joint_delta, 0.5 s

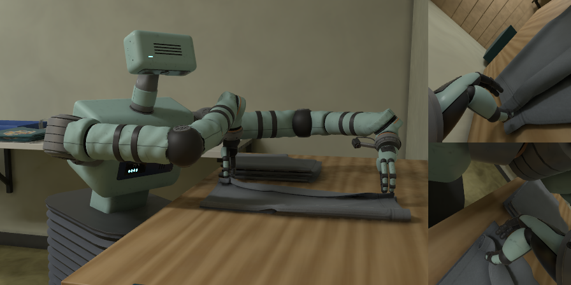R joints 114 -1 -60 95 124 -106 27, 272 193 34, 20 -28 -94, -55 76 -34, 40, tips 13 13 104, 18 66 106, 3 66 105. L joints 82 80 -53 70 150 -68 -37, 676 346 41, 16 -21 -96, -57 78 -26, 40, tips 13 -13 104, 17 -66 105, 3 -66 105. Torso joints 87. Base. Camera 1259 -774 325, -73 67 -14, 68 73 0

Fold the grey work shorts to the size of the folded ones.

R504496501495500501500500t500500500i500500500m500500500 L499503502500503497500499t500501500i500500500m500500500
